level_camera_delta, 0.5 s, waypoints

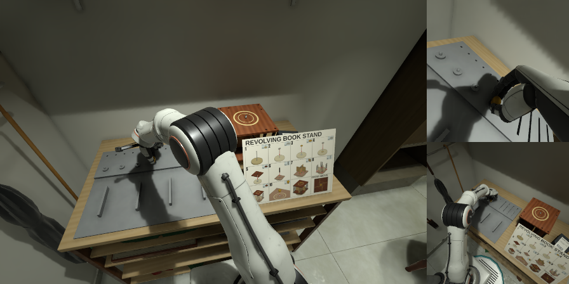R -316 688 627, 0 100 -1, -36 1 93, 18, tips 22 48 176, 34 85 178, 9 90 179, -15 61 79, -31 60 72. Base. Camera 1567, 0 67 74, 100 0 0

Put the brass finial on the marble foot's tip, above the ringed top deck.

R497494502501565499482t505526491i497486495m498478490r500500500l501500500 B500500500
